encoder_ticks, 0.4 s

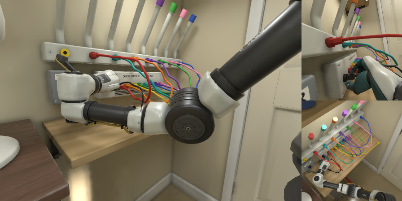R joints 37 21 60 -70 -91 135, 513 -586 912, 28 -85 -44, -69 -50 52, 13, tips 15 26 124, 15 66 125, 7 43 74, -10 41 66, -21 39 60. Torso joints 255. Base. Camera 290 5 979, 6 -98 -20, -100 -7 3
2469,2283,2735,1250,1014,3581,13,15,26,124,15,66,125,7,43,74,-10,41,66,-21,39,60,255,0,0,2048

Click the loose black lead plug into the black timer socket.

2424,2246,2964,1380,965,3445,13,16,27,124,15,66,125,6,44,73,-10,40,66,-21,39,60,255,0,0,2048
